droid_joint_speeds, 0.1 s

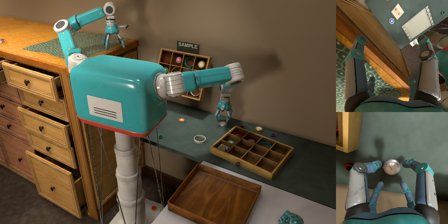R joints 76 59 -108 77 103 -52 -25, 493 -395 49, -1 0 -100, 61 79 0, 61, tips 0 -37 123, 38 0 123, 0 37 123, -37 0 123. L joints 98 76 -60 106 -63 109 -31, 386 289 461, 0 0 -100, 0 -100 0, 126, tips 0 73 123, 73 0 123, 0 -73 123, -73 0 123. Torso joints 538. Base. Camera -1083 -797 1021, 78 38 -50, 43 -90 -2

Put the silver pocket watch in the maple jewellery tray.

[0.00, 0.00, 0.00, 0.00, 0.00, 0.00, 0.00, 0.58, 0.000, 0.000, 0.000, 0.000, 0.000, 0.000, 0.000, 0.000, 0.000, 0.000, 0.000, 0.000, 0.00, 0.00, 0.00, 0.00, 0.00, 0.00, 0.00, 0.00, 0.000, 0.000, 0.000, 0.000, 0.000, 0.000, 0.000, 0.000, 0.000, 0.000, 0.000, 0.000, 0.000, 0.000, 0.000, 0.00]
